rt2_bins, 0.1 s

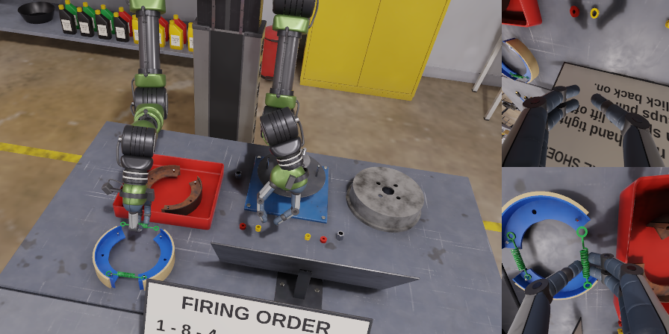R 652 -80 926, -1 0 -100, -100 -6 1, 6, tips 0 -12 144, 12 12 146, -12 12 147. L 629 257 1010, 39 -24 -89, 1 97 -25, 16, tips 0 17 145, 12 -17 147, -12 -16 146. Base. Camera 1348 260 1821, -74 -7 -67, -16 98 7

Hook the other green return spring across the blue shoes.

0 128 128 128 128 128 128 255 128 128 128 128 128 128 128 128 128 128 128 128 128 128 128 221 128 128 128 128 128 128 128 128 128 128 128 128
